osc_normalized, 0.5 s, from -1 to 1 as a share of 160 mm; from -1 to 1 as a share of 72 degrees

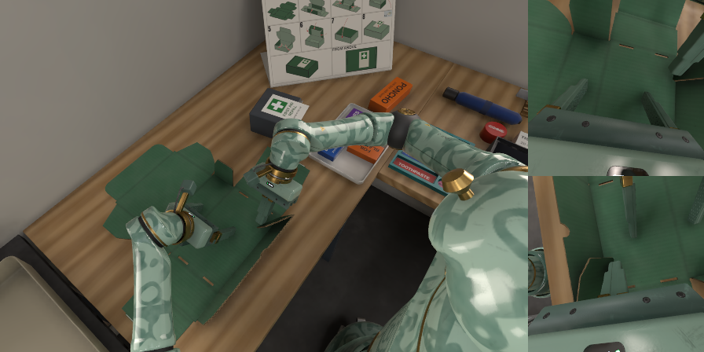R 493 -73 35, 1 50 -86, 100 0 1, 0. L 589 -8 18, 0 -64 -77, -100 1 0, 96. Base. Camera 261 198 724, 36 -44 -82, -80 -60 -2

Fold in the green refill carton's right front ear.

[0.217, -0.009, 0.028, 0.007, 0.000, 0.001, 1.00, -0.012, 0.043, 0.094, 0.011, -0.002, 0.003, -0.11, 0.000, 0.000, 0.000]
